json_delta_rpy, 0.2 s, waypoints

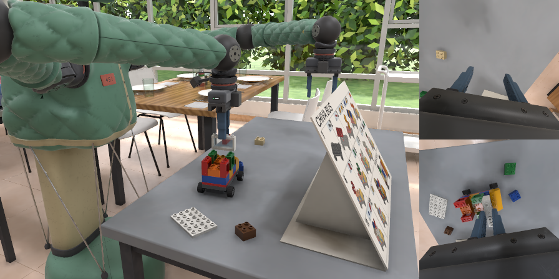R 652 -275 884, 0 0 -100, 3 100 0, 14. L 897 102 926, 0 0 -100, 100 -4 0, 67. Base. Camera 874 -1083 1154, -29 90 -32, 95 30 -2

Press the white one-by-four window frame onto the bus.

{"right": {"position": {"x": 0.5, "y": 1.1, "z": -4.8}, "rotation": {"roll": -0.5, "pitch": 0.5, "yaw": 0.0}, "grip": 0.07}, "left": {"position": {"x": 0.1, "y": 0.1, "z": -0.1}}}
